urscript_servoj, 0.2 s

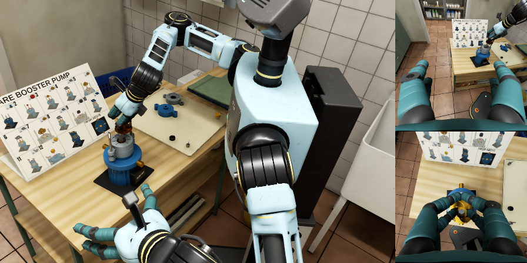R joints 99 38 -97 123 -113 96 21, 457 -130 1046, 45 -23 -86, -45 -90 0, 0, tips 19 -6 130, 19 7 130, -19 17 131, -19 -15 131. L joints -20 40 66 132 -65 92 -116, 339 335 1182, 59 -68 -43, -73 -68 8, 112, tips 19 66 131, 19 -66 131, -19 -66 131, -19 66 131. Torso joints 743. Base. Camera 220 686 1670, -1 -78 -62, -100 -4 8
servoj([1.7258, 0.6571, -1.6999, 2.1540, -1.9774, 1.6729, 0.3748]) # right
rq_move(255) # right
set_thumb([0.019, -0.006, 0.130]) # right
set_index([0.019, 0.007, 0.130]) # right
set_middle([-0.019, 0.017, 0.131]) # right
set_ring([-0.019, -0.015, 0.131]) # right
servoj([-0.3527, 0.6990, 1.1477, 2.3105, -1.1416, 1.5990, -2.0258]) # left
rq_move(0) # left
set_thumb([0.019, 0.066, 0.131]) # left
set_index([0.019, -0.066, 0.131]) # left
set_middle([-0.019, -0.066, 0.131]) # left
set_ring([-0.019, 0.066, 0.131]) # left
set_torso([0.743])
set_base([0.000, 0.000, 0.0000])

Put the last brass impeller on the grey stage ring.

servoj([1.6902, 0.6672, -1.7371, 2.1248, -2.0384, 1.6257, 0.3566]) # right
set_thumb([0.019, -0.005, 0.129]) # right
set_index([0.019, 0.005, 0.129]) # right
set_middle([-0.019, 0.012, 0.130]) # right
set_ring([-0.019, -0.009, 0.130]) # right
servoj([-0.3529, 0.6979, 1.1493, 2.3108, -1.1407, 1.6002, -2.0263]) # left
set_base([0.000, 0.000, 0.0002])
